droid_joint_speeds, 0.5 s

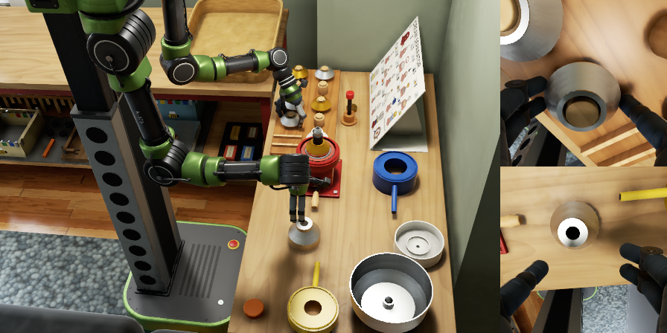R joints 6 0 103 41 -103 93, 473 -187 913, 0 0 -100, 0 -100 0, 71, tips 0 -45 145, 12 44 146, -12 44 146. L joints 33 -12 92 40 -71 97, 387 332 779, -1 1 -100, 77 -64 -1, 70, tips 0 43 145, 12 -43 147, -12 -44 147. Torso joints 735. Base. Camera 614 -1252 2190, -17 68 -72, 98 16 -9

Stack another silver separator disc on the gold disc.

[0.00, 0.00, 0.00, 0.00, 0.00, 0.00, 0.43, 0.000, 0.000, 0.000, 0.000, 0.000, 0.000, 0.000, 0.000, 0.000, -0.35, -0.02, 0.52, -0.08, -0.40, 0.30, 0.56, 0.000, 0.000, 0.000, 0.000, 0.002, 0.000, 0.000, 0.000, 0.000, 0.000, 0.000, 0.000, 0.000]
